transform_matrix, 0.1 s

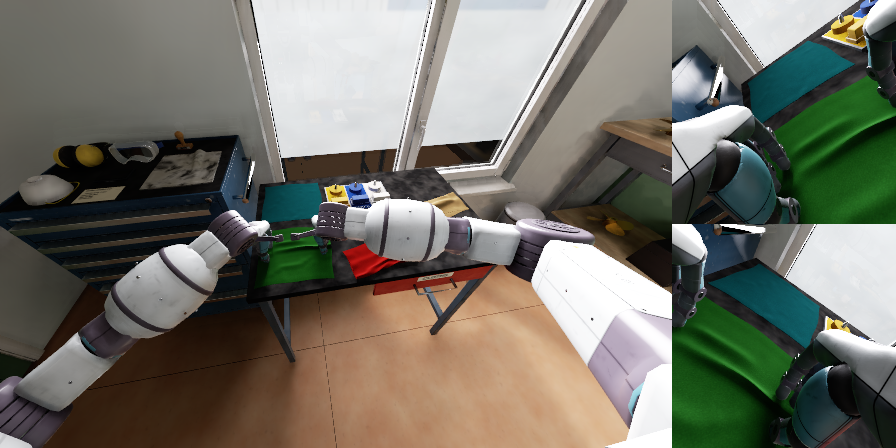R 704 -54 821, 0 0 -100, 100 0 0, 25, tips 21 36 154, 30 82 154, 6 81 155. L 707 137 821, 0 0 -100, -100 1 0, 27, tips 22 -32 153, 30 -91 155, 6 -69 155. Base. Head -10 45. Camera 203 -14 1427, 70 -12 -71, -17 -99 0
right matrix: 0.003 1.000 -0.001 0.704 1.000 -0.003 0.003 -0.054 0.003 -0.001 -1.000 0.821; gripper: 0.025; thumb: 0.021 0.036 0.154; index: 0.030 0.082 0.154; middle: 0.006 0.081 0.155
left matrix: -0.010 -1.000 0.001 0.707 -1.000 0.010 0.000 0.137 0.000 -0.001 -1.000 0.821; gripper: 0.027; thumb: 0.022 -0.032 0.153; index: 0.030 -0.091 0.155; middle: 0.006 -0.069 0.155
base: 0.000 0.000 0.000
head: -0.173 0.787

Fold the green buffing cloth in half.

right matrix: 0.004 1.000 0.001 0.705 1.000 -0.004 0.001 -0.055 0.001 0.001 -1.000 0.817; gripper: 0.008; thumb: 0.021 0.043 0.153; index: 0.030 0.082 0.155; middle: 0.006 0.076 0.155
left matrix: -0.008 -1.000 -0.006 0.707 -1.000 0.008 0.000 0.138 0.000 0.006 -1.000 0.817; gripper: 0.000; thumb: 0.024 -0.058 0.146; index: 0.030 -0.074 0.151; middle: 0.007 -0.060 0.151
head: -0.171 0.785
